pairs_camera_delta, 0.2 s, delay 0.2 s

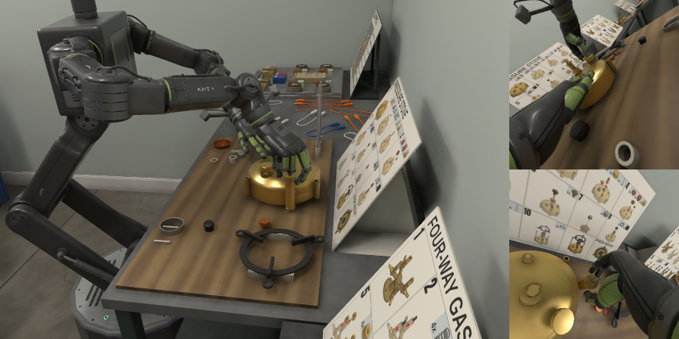R 81 13 1026, 5 88 47, 83 22 -51, 37, tips 15 21 124, 24 73 125, 6 73 125, -10 41 64, -21 40 58. L 3 -18 1264, 24 97 11, -39 -1 92, 29, tips 55 -104 74, 26 -142 98, 4 -153 102, -18 -144 99, -40 -123 85. Base. Camera 601, -5 -88 -46

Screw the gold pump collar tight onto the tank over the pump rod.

R: position x=+1 y=+0 z=+0 rotation rx=-1.8 ry=-34.5 rz=-18.5 grip=+1 thumb thumb_x=+0 thumb_y=+0 thumb_z=+0 index index_x=+0 index_y=+1 index_z=+0 middle middle_x=+0 middle_y=+1 middle_z=+0 ring ring_x=+0 ring_y=+0 ring_z=+1 little little_x=+0 little_y=+0 little_z=+1 | L: position x=-2 y=+13 z=+11 rotation rx=+3.7 ry=-1.7 rz=+2.0 grip=-14 thumb thumb_x=+0 thumb_y=+0 thumb_z=+0 index index_x=+1 index_y=-3 index_z=-6 middle middle_x=+0 middle_y=+27 middle_z=+21 ring ring_x=+0 ring_y=-3 ring_z=-7 little little_x=+0 little_y=+0 little_z=+0 | base forward=+0 left=+0 turn_left=+0.0
